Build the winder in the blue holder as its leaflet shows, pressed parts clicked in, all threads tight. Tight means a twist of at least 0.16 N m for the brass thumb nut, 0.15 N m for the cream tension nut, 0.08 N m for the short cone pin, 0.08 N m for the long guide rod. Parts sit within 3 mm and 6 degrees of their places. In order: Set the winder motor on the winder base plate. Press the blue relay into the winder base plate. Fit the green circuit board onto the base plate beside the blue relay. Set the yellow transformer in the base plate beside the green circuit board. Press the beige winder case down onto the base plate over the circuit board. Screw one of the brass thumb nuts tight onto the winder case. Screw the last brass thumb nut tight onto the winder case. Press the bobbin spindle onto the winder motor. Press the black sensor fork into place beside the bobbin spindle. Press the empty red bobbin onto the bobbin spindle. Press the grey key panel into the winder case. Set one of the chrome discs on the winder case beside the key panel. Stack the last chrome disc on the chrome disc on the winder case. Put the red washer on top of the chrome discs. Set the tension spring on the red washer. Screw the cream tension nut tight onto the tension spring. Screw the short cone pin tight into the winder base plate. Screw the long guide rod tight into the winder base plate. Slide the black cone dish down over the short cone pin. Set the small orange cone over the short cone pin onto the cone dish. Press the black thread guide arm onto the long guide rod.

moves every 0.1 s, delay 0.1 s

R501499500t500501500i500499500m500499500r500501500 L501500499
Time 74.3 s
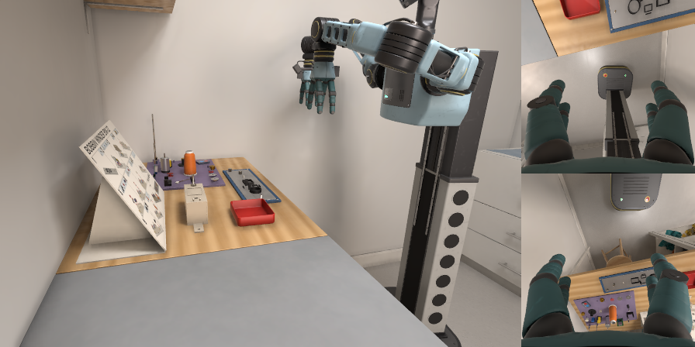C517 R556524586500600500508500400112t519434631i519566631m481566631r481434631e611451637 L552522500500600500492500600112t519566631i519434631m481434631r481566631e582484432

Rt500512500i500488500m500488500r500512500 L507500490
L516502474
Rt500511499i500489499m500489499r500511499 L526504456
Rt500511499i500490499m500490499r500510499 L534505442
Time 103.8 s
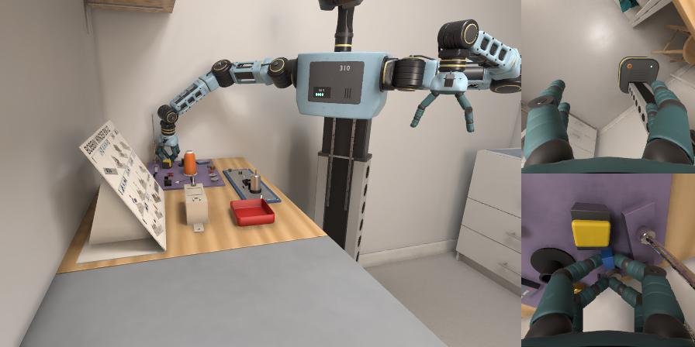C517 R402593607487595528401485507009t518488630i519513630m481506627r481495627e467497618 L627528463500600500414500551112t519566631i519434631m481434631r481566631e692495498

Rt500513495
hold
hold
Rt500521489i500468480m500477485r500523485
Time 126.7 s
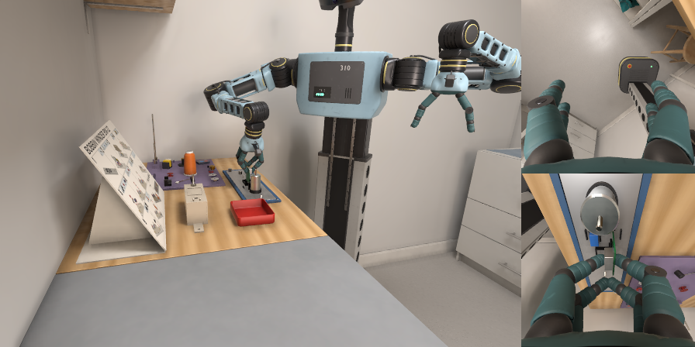C517 R496580535489594532405499469006t519491630i519513630m481505628r481495628e463520582 L628528463500600500414500551112t519566631i519434631m481434631r481566631e692495498

hold
hold
R501502501500499500500
R501505501
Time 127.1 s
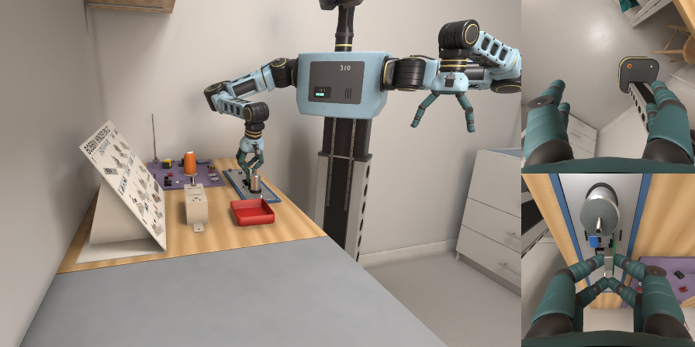C517 R496580535489594532405499469006t519490630i519513630m481505628r481495628e463521582 L628528463500600500414500551112t519566631i519434631m481434631r481566631e692495498

R501511501
R500515501
R500514501
R500510501499500500500
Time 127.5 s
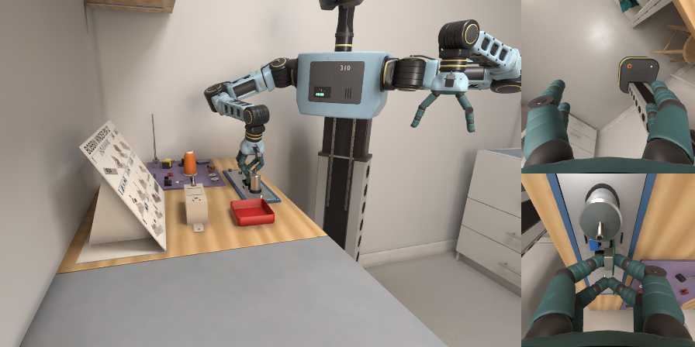C517 R497583534488594532405499469006t519490630i519513630m481505628r481495628e463522582 L628528463500600500414500551112t519566631i519434631m481434631r481566631e692495498

R500506501
hold
R500502501
hold
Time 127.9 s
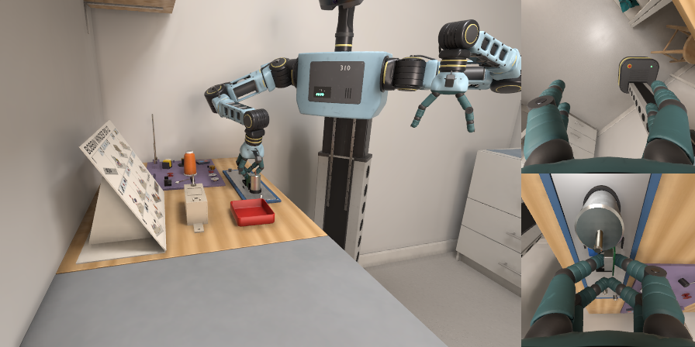C517 R496586534488594531405499469006t519490630i519513630m481505628r481495628e464522582 L628528463500600500414500551112t519566631i519434631m481434631r481566631e692495498

hold
R500500501
Rt500516492i500471482m500479487r500520487
R499499501t500506498i500489496m500493497r500507497
Rt500499500i500501500m500501500r500499500
Rt500497500i500503500m500503500r500497500
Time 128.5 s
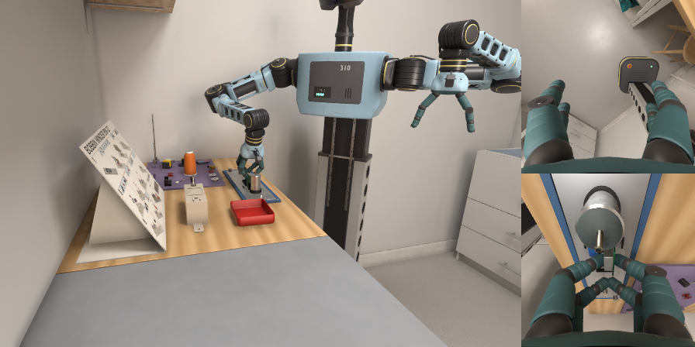C517 R497586534488594531405499469007t519490630i519513630m481505628r481495628e464522582 L628528463500600500414500551112t519566631i519434631m481434631r481566631e692495498

Rt500495500i500505500m500505500r500495500
Rt500493500i500506500m500508501r500492501
Rt500494500m500509502r500491502
Ri500501500m500508502r500492502
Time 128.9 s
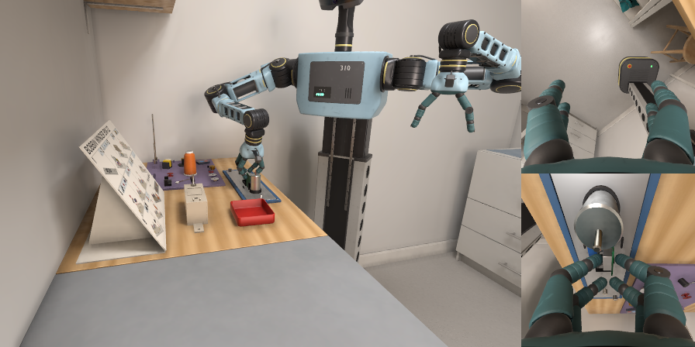C517 R496586534488594531405499469017t519484630i519518631m481511628r481490628e464522582 L628528463500600500414500551112t519566631i519434631m481434631r481566631e692495498

Rt500498501r500494502
Ri500499500m500503501
Rm500502501
hold
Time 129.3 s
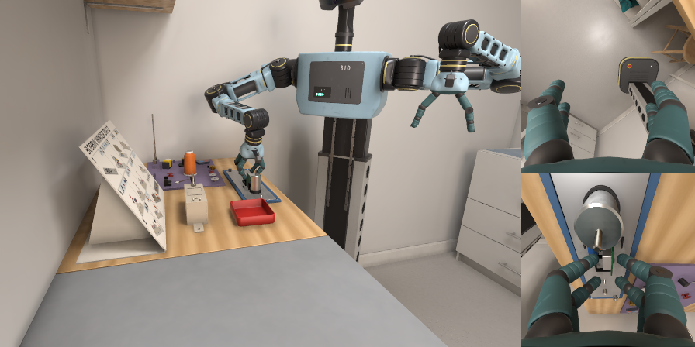C517 R496586534488594531405499469023t519480631i519519631m481519631r481481631e464522582 L628528463500600500414500551112t519566631i519434631m481434631r481566631e692495498

hold
R500487501500500499500t500490500i500511500m500511500r500489500
R498475502
R488463509501502499500
R474459517501504499500i500504500
R456464528501506499500
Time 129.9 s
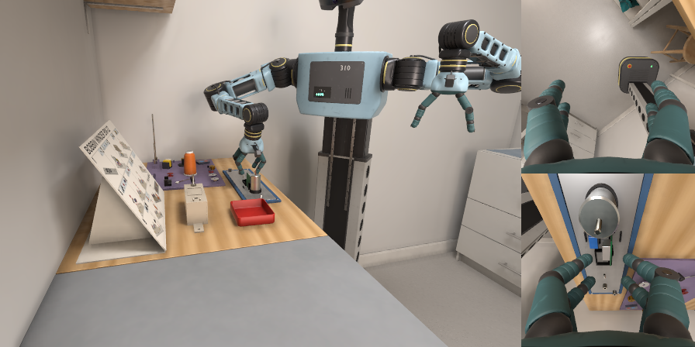C517 R496580535489594531405500469042t519471631i519529631m481528631r481472631e463520583 L628528463500600500414500551112t519566631i519434631m481434631r481566631e692495498

R442473537501508500500
R433482542501509500500
R430488544501510500500
R429490544500510501500
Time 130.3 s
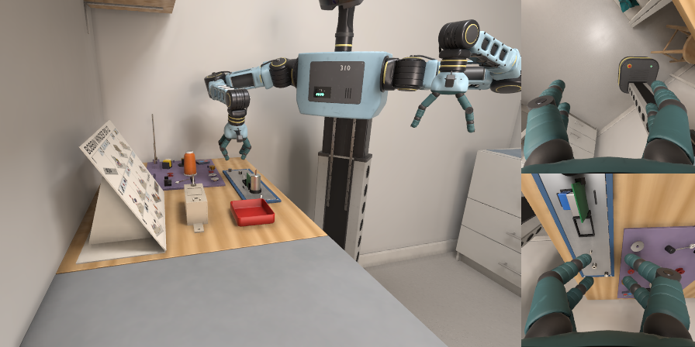C517 R480570546493594533403501476043t519470631i519530631m481530631r481470631e461508600 L628528463500600500414500551112t519566631i519434631m481434631r481566631e692495498

R430491545500511501500
R430491545500511501500
R430491545501511501500
R429491545501511501500
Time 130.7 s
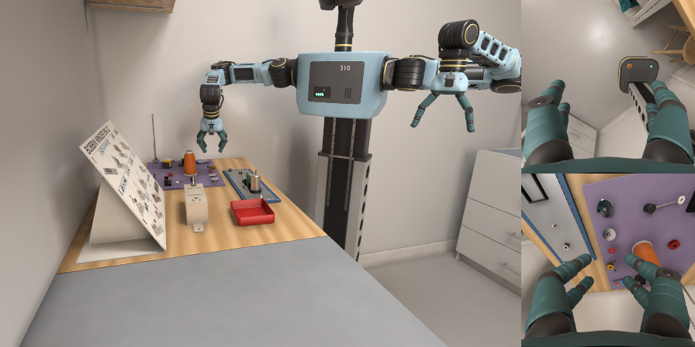C517 R457567561497594533401501489043t519470631i519530631m481530631r481470631e466497616 L628528463500600500414500551112t519566631i519434631m481434631r481566631e692495498

R429492544501511501500
R430492544500511501500
R430493544500510501500
R430495545500509501500
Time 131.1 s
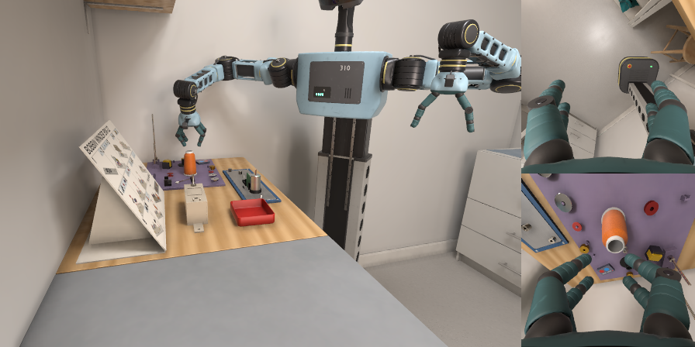C517 R434564576502594534400501501043t519470631i519530631m481530631r481470631e469492622 L628528463500600500414500551112t519566631i519434631m481434631r481566631e692495498

R432500544501508501500
R440513539501507502500
R452527531501506502500
R470539519501504502500
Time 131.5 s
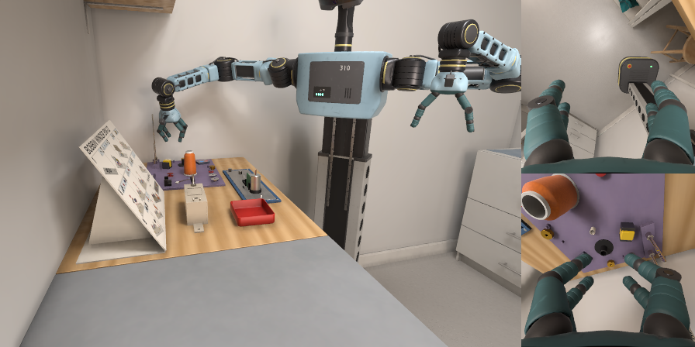C517 R412564591506594533401502512043t519470631i519530631m481530631r481470631e467494619 L628528463500600500414500551112t519566631i519434631m481434631r481566631e692495498

R486544509
R496541502
R501533500
R502521499
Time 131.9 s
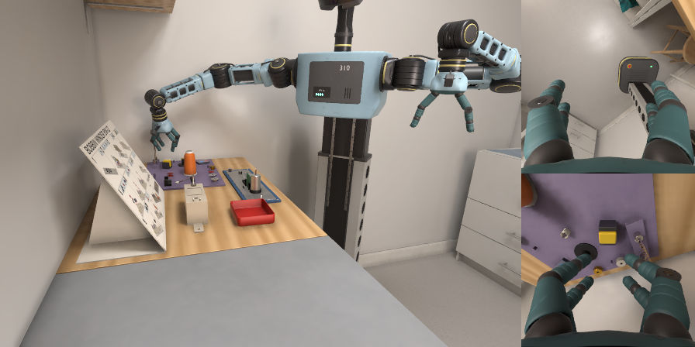C517 R405577596506594534401501516043t519470631i519530631m481530631r481470631e464500613 L627528463500600500414500551112t519566631i519434631m481434631r481566631e692495498

R502511500
hold
hold
R501500500
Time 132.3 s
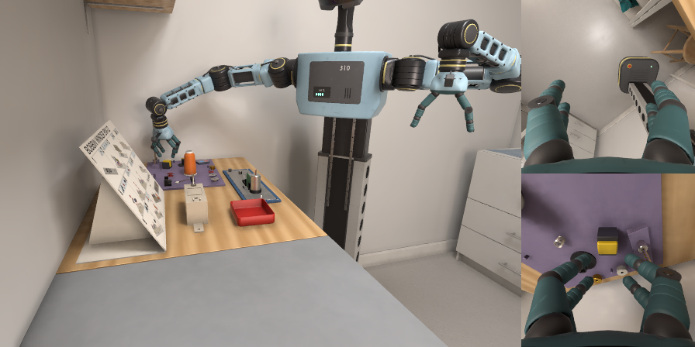C517 R405583596506594534401500515043t519470631i519530631m481530631r481470631e464502612 L627528463500600500414500551112t519566631i519434631m481434631r481566631e692495498

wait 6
R502499500
hold
hold
hold
R501504501500501500500
R501510501499502500500
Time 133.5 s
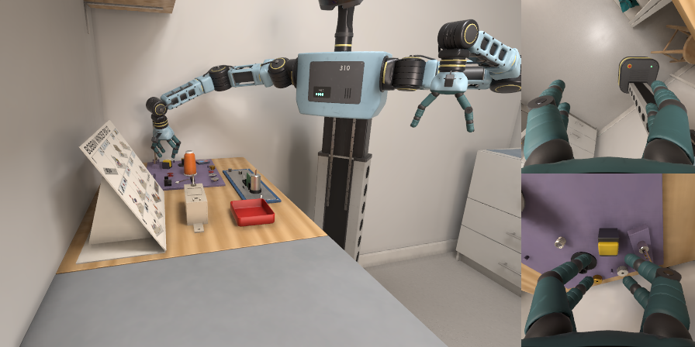C517 R405583596505594534401500515043t519470631i519530631m481530631r481470631e464502612 L627528463500600500414500551112t519566631i519434631m481434631r481566631e692495498

R502515501
R501516500
R501514500
R501511500
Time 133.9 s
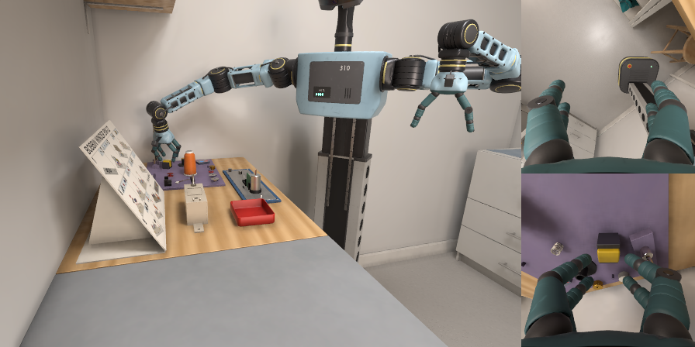C517 R405588596506594533401500517043t519470631i519530631m481530631r481470631e464504611 L627528463500600500414500551112t519566631i519434631m481434631r481566631e692495498

R501508501
hold
hold
R501500500
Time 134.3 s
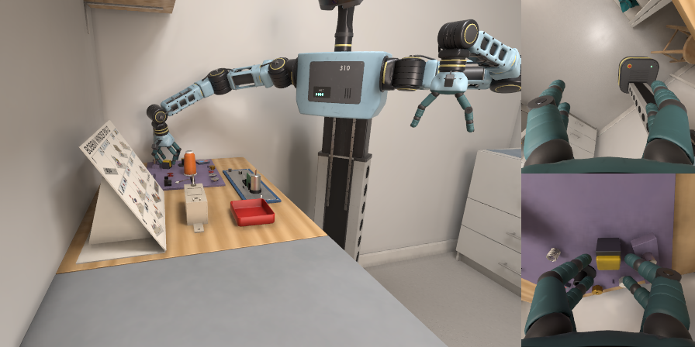C517 R405590596506594533401500517043t519470631i519530631m481530631r481470631e463506609 L627528463500600500414500551112t519566631i519434631m481434631r481566631e692495498

Rt500506500i500494500m500494500r500506500
Rt500512500i500488500m500488500r500512500
Rt500512500i500488500m500488500r500512500
Rt500504499i500495499m500495499r500505499
Rt500513494i500479492m500481492r500519492
